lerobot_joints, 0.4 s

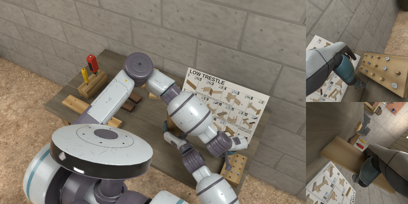R joints 51 41 -50 128 19 -18 -66, 635 43 127, 95 31 -1, -31 95 -2, 25, tips 21 28 150, 30 80 151, 7 67 151. L joints 130 1 -116 105 45 -65 82, 647 -254 74, 22 16 -96, -80 59 -8, 64, tips 22 2 153, 22 -110 154, 8 -55 94. Torso joints 407. Base. Camera -73 -300 1222, 53 36 -77, 51 -86 -4
{"right_j1.pos": 51.1, "right_j2.pos": 41.4, "right_j3.pos": -49.5, "right_j4.pos": 128.5, "right_j5.pos": 18.9, "right_j6.pos": -17.6, "right_j7.pos": -65.9, "right_grip.pos": 21, "right_thumb_x.pos": 21.0, "right_thumb_y.pos": 28.3, "right_thumb_z.pos": 149.9, "right_index_x.pos": 29.7, "right_index_y.pos": 79.9, "right_index_z.pos": 150.6, "right_middle_x.pos": 6.6, "right_middle_y.pos": 66.7, "right_middle_z.pos": 151.4, "left_j1.pos": 130.4, "left_j2.pos": 1.3, "left_j3.pos": -115.7, "left_j4.pos": 105.0, "left_j5.pos": 45.2, "left_j6.pos": -64.8, "left_j7.pos": 82.0, "left_grip.pos": 54, "left_thumb_x.pos": 21.8, "left_thumb_y.pos": 2.2, "left_thumb_z.pos": 153.3, "left_index_x.pos": 21.7, "left_index_y.pos": -110.1, "left_index_z.pos": 154.3, "left_middle_x.pos": 8.4, "left_middle_y.pos": -54.6, "left_middle_z.pos": 93.5, "t1.pos": 407.4, "forward.pos": 0.0, "left.pos": 0.0, "turn_left.pos": 0.0}

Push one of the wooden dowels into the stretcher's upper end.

{"right_j1.pos": 50.7, "right_j2.pos": 41.2, "right_j3.pos": -49.4, "right_j4.pos": 128.4, "right_j5.pos": 18.5, "right_j6.pos": -17.4, "right_j7.pos": -66.0, "right_grip.pos": 8, "right_thumb_x.pos": 26.4, "right_thumb_y.pos": 70.4, "right_thumb_z.pos": 135.8, "right_index_x.pos": 29.2, "right_index_y.pos": 63.9, "right_index_z.pos": 146.7, "right_middle_x.pos": 6.9, "right_middle_y.pos": 57.4, "right_middle_z.pos": 148.0, "left_j1.pos": 130.4, "left_j2.pos": 1.4, "left_j3.pos": -115.7, "left_j4.pos": 105.1, "left_j5.pos": 45.2, "left_j6.pos": -64.8, "left_j7.pos": 82.0, "left_grip.pos": 35, "left_thumb_x.pos": 21.8, "left_thumb_y.pos": -13.3, "left_thumb_z.pos": 150.2, "left_index_x.pos": 23.8, "left_index_y.pos": -93.2, "left_index_z.pos": 136.1, "left_middle_x.pos": 8.4, "left_middle_y.pos": -54.6, "left_middle_z.pos": 93.4, "t1.pos": 407.6, "forward.pos": 0.0, "left.pos": 0.1, "turn_left.pos": 0.0}
